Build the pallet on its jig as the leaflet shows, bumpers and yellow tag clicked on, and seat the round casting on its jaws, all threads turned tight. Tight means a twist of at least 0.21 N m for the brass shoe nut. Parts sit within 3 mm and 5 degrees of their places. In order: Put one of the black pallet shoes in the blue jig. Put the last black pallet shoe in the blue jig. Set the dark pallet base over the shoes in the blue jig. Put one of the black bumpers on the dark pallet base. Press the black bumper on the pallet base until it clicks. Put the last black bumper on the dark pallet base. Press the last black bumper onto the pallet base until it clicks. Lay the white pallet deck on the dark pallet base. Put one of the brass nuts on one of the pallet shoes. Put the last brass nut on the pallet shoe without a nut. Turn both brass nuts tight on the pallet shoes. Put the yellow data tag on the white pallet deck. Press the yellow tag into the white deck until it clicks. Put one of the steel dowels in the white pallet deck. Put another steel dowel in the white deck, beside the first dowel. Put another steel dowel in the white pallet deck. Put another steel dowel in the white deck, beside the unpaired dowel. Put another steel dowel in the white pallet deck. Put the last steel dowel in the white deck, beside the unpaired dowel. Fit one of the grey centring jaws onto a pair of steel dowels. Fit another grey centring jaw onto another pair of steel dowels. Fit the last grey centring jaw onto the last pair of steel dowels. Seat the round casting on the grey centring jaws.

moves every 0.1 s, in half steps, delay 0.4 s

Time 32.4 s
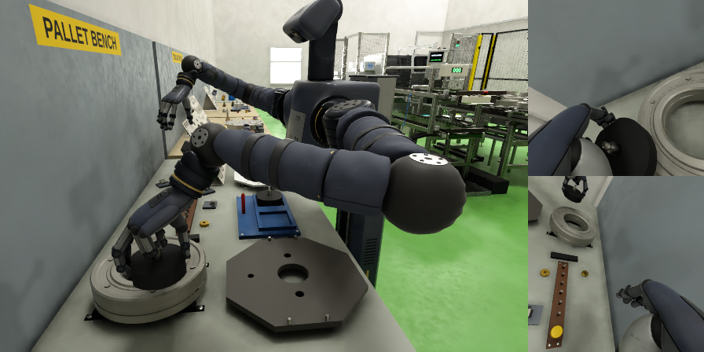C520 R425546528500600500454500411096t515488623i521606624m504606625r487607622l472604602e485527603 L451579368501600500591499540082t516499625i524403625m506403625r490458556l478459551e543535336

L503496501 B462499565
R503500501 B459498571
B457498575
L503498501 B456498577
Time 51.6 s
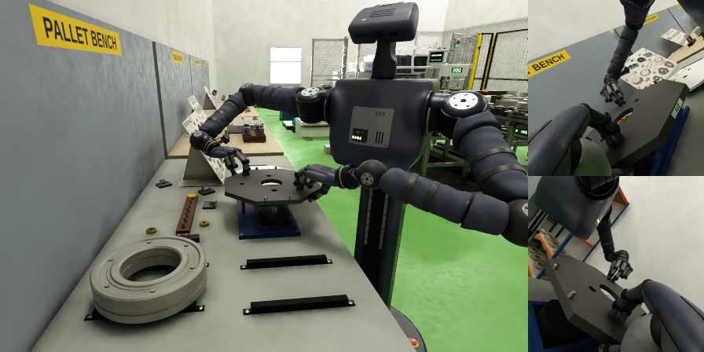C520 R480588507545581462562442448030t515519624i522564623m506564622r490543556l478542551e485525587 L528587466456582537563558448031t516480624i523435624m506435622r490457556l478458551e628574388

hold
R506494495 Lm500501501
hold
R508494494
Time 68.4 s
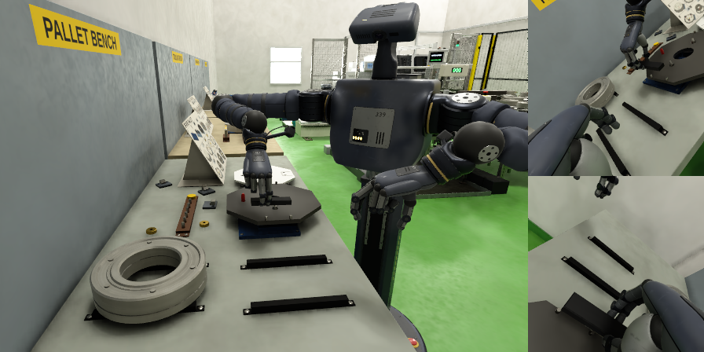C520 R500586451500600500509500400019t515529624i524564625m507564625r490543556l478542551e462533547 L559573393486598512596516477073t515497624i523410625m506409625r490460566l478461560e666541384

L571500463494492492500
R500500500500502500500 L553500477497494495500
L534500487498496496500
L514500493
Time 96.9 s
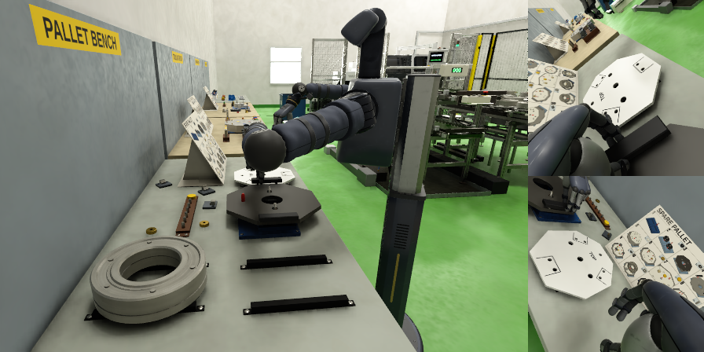C520 R525573629499600500416500445032t515523624i523571626m506571625r490540566l478540560e621530655 L496596523502600503508503400020t515471624i523437625m508437625r490457556l478458551e497543418

L499504503t504462482i495520492m496518492
L502504504
L504504503500502500500t504463483
L505504502500504500500
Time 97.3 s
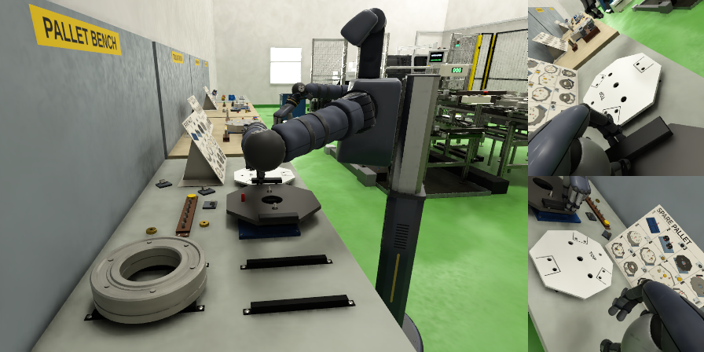C520 R524573629500600500416500445032t515523624i523571626m506571625r490540566l478540560e621530655 L496596523503600503508502400020t516471624i525437625m509437624r490457556l478458551e497543418

L506504499500502500500
L504504495500496500500t506462482
L499504494
L495504496
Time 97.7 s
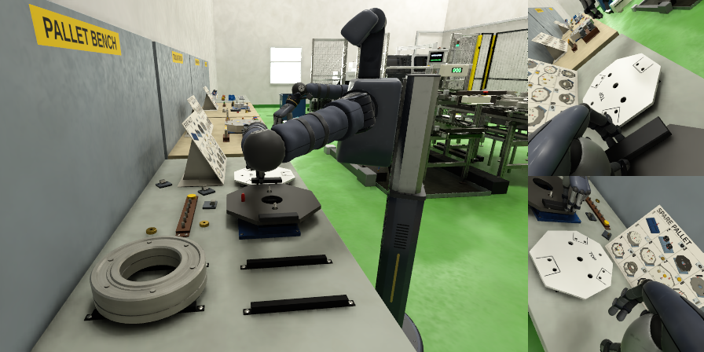C520 R524573629499600500416500445032t515523624i523571626m506571625r490540566l478540560e621530655 L496596523502600503508502400020t515471624i523437625m506436625r490457556l478458551e497543419

L495500498500502500500
L496498500500504500500
L496498502
L499500503500498500500
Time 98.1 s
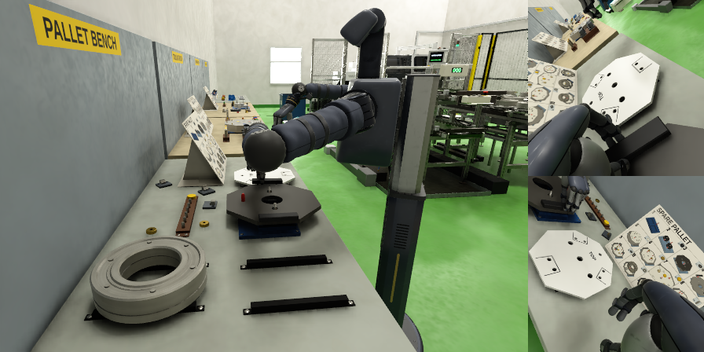C520 R524573629500600500416500445032t515523624i523571626m506571625r490540566l478540560e621530655 L497597523502600503509502400020t515471624i523436625m506436625r490457556l478458551e498543418

L501502502
L501504502t504462482
L501506502
L500506500
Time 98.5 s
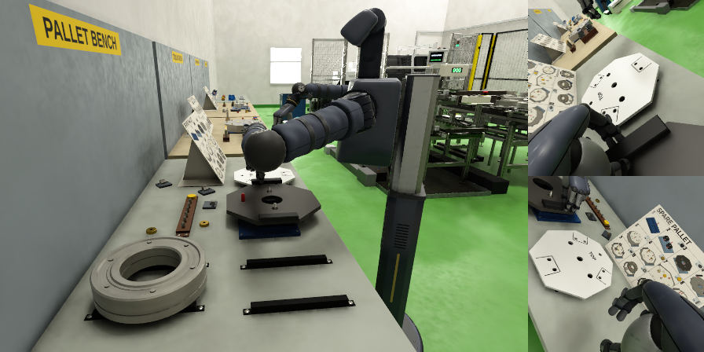C520 R524573629500600500416500445032t515523624i523571626m506571625r490540566l478540560e621530655 L496597523502600502507502400020t516471624i523436625m506437625r490457556l478458551e498543418

L500504500
hold
Lt504463483
hold
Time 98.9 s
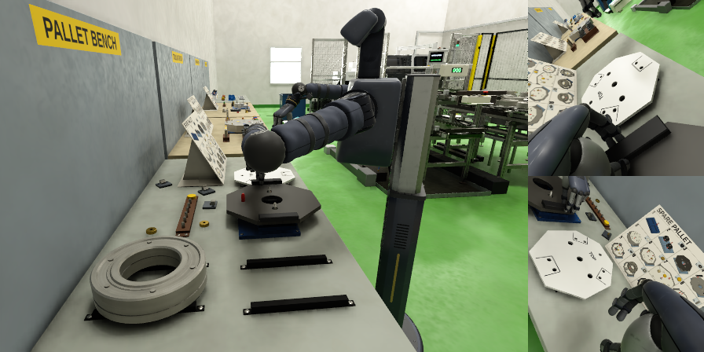C520 R524573629500600500416500445032t515523624i523571626m506571625r490540566l478540560e621530655 L496598523502600502508502400020t515471624i523437625m506437625r490457556l478458551e498544418

Lt502471489i498516495m500514494
Lt501490497i499506498m500505498
Lt500501500i500499500m500499500
Lt500502500i500498500m499498500
Lt500502500i500497500m500497500
Lt500503500i500496500m500496500
Lt500505500i500495500m500494500r500502503l501502502
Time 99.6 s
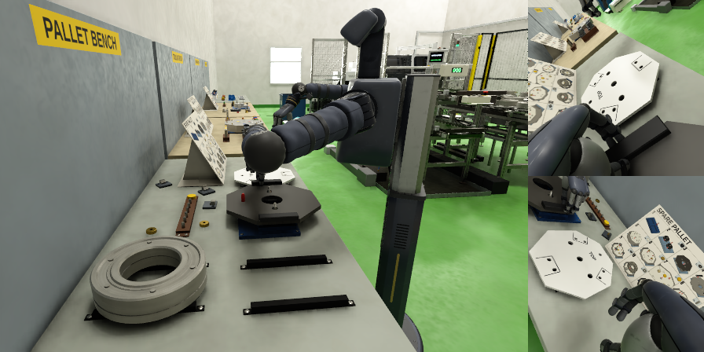C520 R524573629500600500416500445032t515523624i523571626m506571625r490540566l478540560e621530655 L496598523502600502508502400021t515472624i523436626m506436625r490457556l478458551e498544418

Lt500503500m500496500r500503504l501503503
Lr500502507l501502506
Ll500501504
Li501500500r500500504
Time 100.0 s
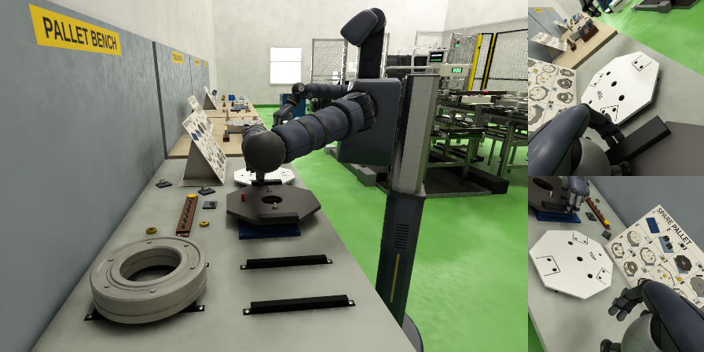C520 R524573629500600500416500445032t515523624i523571626m506571625r490540566l478540560e621530655 L496598523502600503508502400027t515475624i523433626m506433625r490457556l478458551e498544418

Lt500499500l500500502
Lr500500502
Lr500500502
Ll501500502
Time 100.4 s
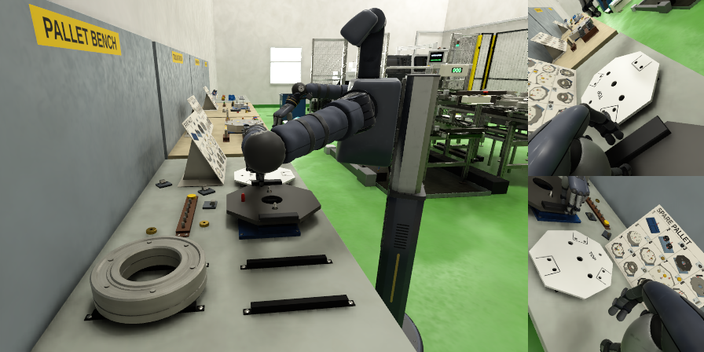C520 R524573629500600500416500445032t515523624i523571626m506571625r490540566l478540560e621530655 L496598523502600503508502400034t515478624i523429626m506429625r490460563l479461556e498544418

hold
L500492500
L500484500
L503480501500494500500
L504480500500488500500
L509486500498478501500
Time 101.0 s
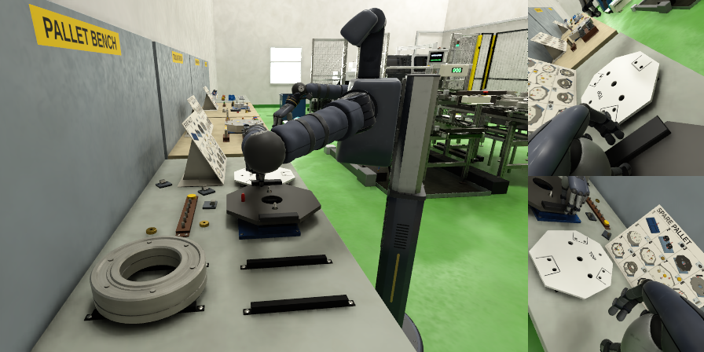C520 R524573629500600500416500445032t515523624i523571626m506571625r490540566l478540560e621530655 L496598523502600502508502400033t515477624i524429626m506429625r490460566l479461559e498544418

L513494500496470502500
L516500501496466502500
L517500502496464502500
L514500502498466501500
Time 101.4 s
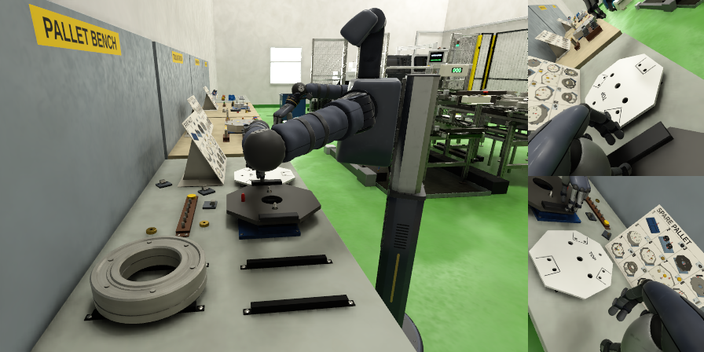C520 R524573629500600500416500445032t515523624i523571626m506571625r490540566l478540560e621530655 L496594523502600503512502401033t515477624i524429626m506429625r490460566l479461560e498543418

L510500502498470501500t500497500i500506499m500504500
L505500502498482501500t500496500m500505500
Li500506500
Lt500497500i500504500m500505500
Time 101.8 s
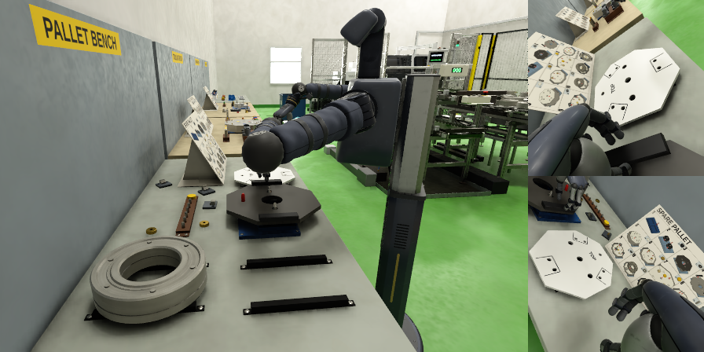C520 R524573629500600500416500445032t515523624i523571626m506571625r490540566l478540560e621530655 L500594523501600500536500407033t515477624i524429626m506429625r490460566l479461560e496545420

Lt500497500i500504500m500505500
Lt500497500i500505500m500505500
Lt500497500i500504500m500505500
Lt500496500i500504500m500505500
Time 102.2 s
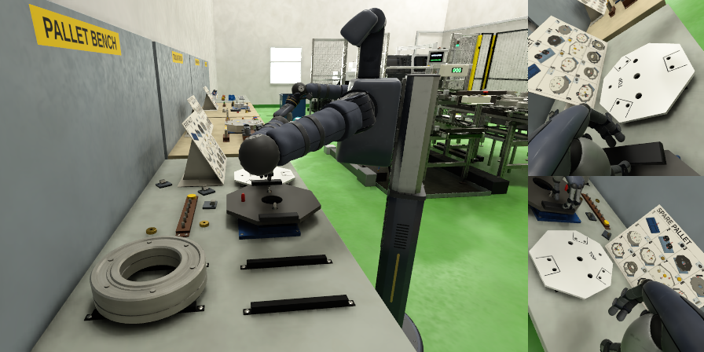C520 R524573629500600500416500445032t515523624i523571626m506571625r490540566l478540560e621530655 L501594524500600500550500413025t515474624i524435625m506433625r490460566l479461560e495547423

Li500505500m500505500
Lt500496500i500505500m500505500
Lt500496500i500505500m500505500
Lt500496500i499505500m500505500
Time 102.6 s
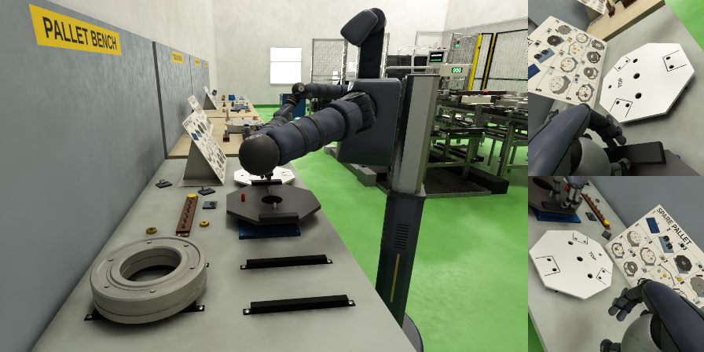C520 R524573629500600500416500445032t515523624i523571626m506571625r490540566l478540560e621530655 L501594523500600500549500413016t515471624i524440625m506439625r490460566l479461560e495547423

L500502500t500496500m500504500
L500508500t500496500
L500514500t499496500
L500516500t499496500e501502502
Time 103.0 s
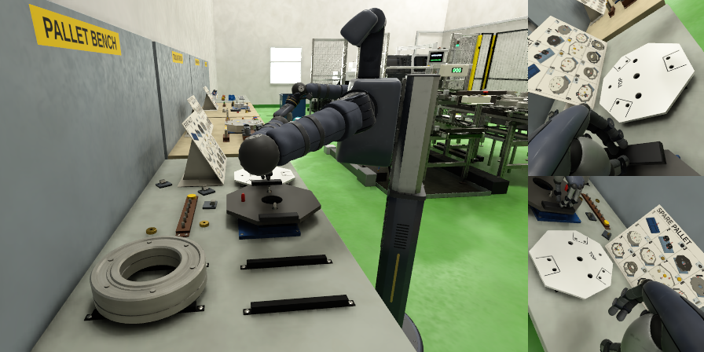C520 R524573629500600500416500445032t515523624i523571626m506571625r490540566l478540560e621530655 L501594523500600500549500413006t515466624i524446625m506445625r490460566l479461560e495547423

L500522500t500495500e501504497
L499530498t500498500e504510498
L497536499t503482493i498509497m500508496r500500499l500500499
L496540500t505468483i496516492m499516490r500500497l500500497
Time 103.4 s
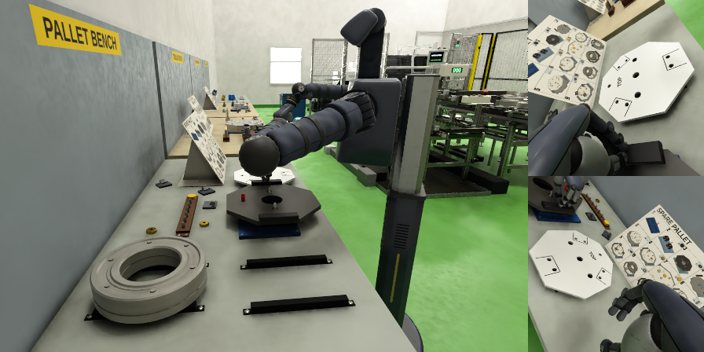C520 R524573629500600500416500445032t515523624i523571626m506571625r490540566l478540560e621530655 L501595524500600500549500413000t515462624i523449625m506450625r490460566l479461560e495548423

L495544498t508458473i494521488m498520486
L493502504500500500500t508459474r500500497l501500497
Lt508462476r500500497l501499497
Li495516491
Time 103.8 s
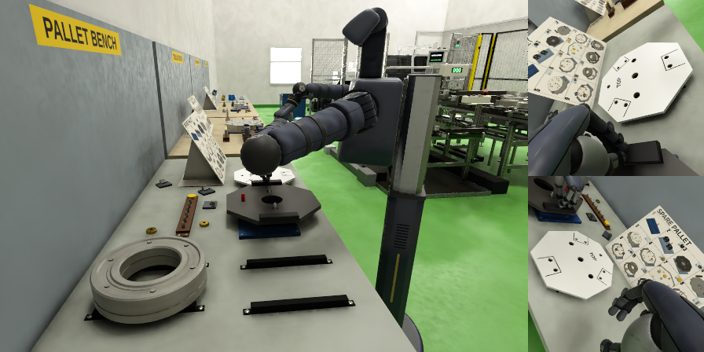C520 R525573628499600500416499445032t515523624i523571626m506571625r490540566l478540560e621530655 L502595524499600500549501413000t514460624i523450625m506450625r490460566l479461560e495547423

R502498499 Lr500500497l500500498
Lr500499497l500500498
L499500498t506469481i496514492m499516489r500500498
L497496499500502500500t504488493i499500498m500502496r500500502l500500501
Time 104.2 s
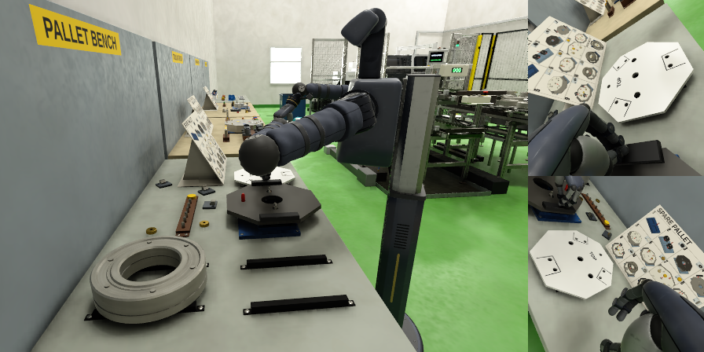C520 R524573629500600500416500445032t515523624i523571626m506571625r490540566l478540560e621531655 L501596524500600500549500413000t514454622i523455623m505452624r490460562l479461556e494547424

L497492499500510500500t502515501i502482502m500483501r500500504l500501504
R499500498 L499492498500522500500t502527503i504474503m500481502r500500504
L501494497500530500500t502526503i502479502m500480503l500500502
R500500500 L500498496500534500500t500516501i500488500r500500502l500500502
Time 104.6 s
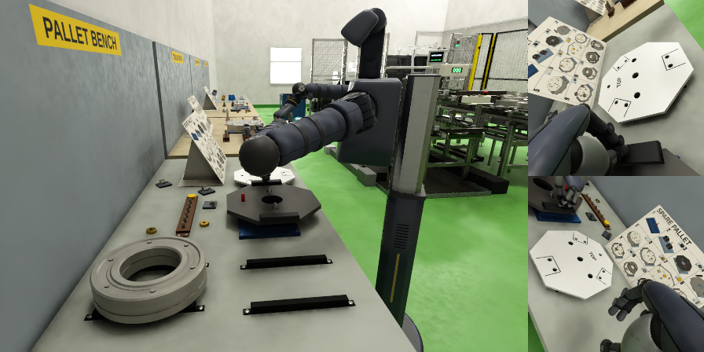C520 R524573629499600500416500445032t515523624i523571626m506571625r490540566l478540560e621530655 L501595524499600500549500413000t514454622i523454624m505451624r490459559l479460553e494547423

L498500496500534500500t500505500m500494500r500500502
L498500496502534499500r500500502
L496498497502526499500m500500499r500500502l501500502
L499498498500516500500
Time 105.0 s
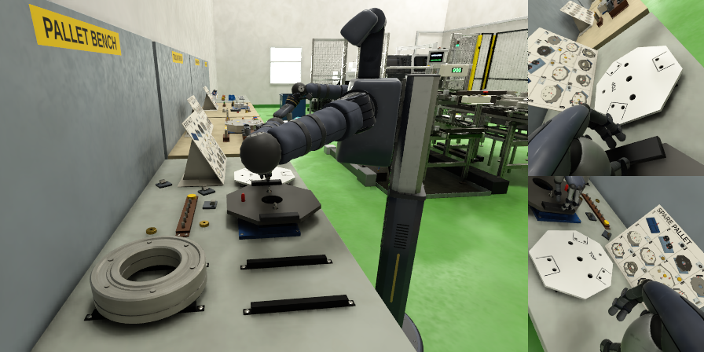C520 R524573629500600500416500445032t515523624i523571626m506571625r490540566l478540560e621530655 L501594524499600500536500407029t516475624i526430627m506432626r490460563l478461557e496545421

Lt499499501i499501500m501501500
Lt499499500
L500502500
hold
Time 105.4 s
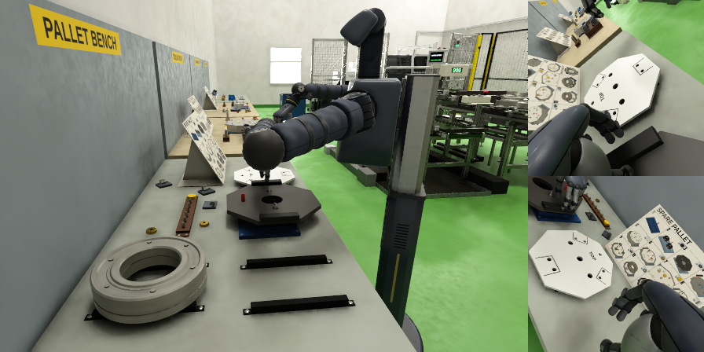C520 R524573629500600500416500445032t515523624i523571626m506571625r490540566l478540560e621530655 L500594523500600501512501401039t516480624i524427626m506427626r490460565l478461559e497543419

L500506500
L500512500
L500518500
L500518500
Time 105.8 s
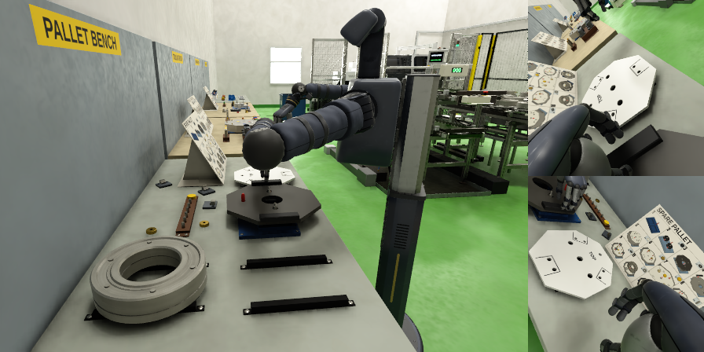C520 R524573629500600500416500445032t515523624i523571626m506571625r490540566l478540560e621530655 L500594523499600500509500400037t515479624i524428626m507428626r490460566l479461560e497542419

L500514500
L500508500
hold
hold
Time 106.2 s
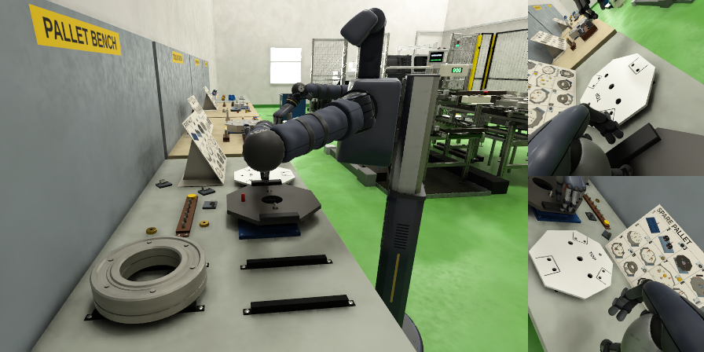C520 R524573629500600500416500445032t515523624i523571626m506571625r490540566l478540560e621530655 L500597523500600500510500400037t515479624i524428626m507428626r490460566l479461560e497543419

Lt500497501i500504500m500504500
Lt500489501i500512500m500512500
Lt500488500
Lt500493499i500502499m500501499
Lt500496498i499505498m499504498
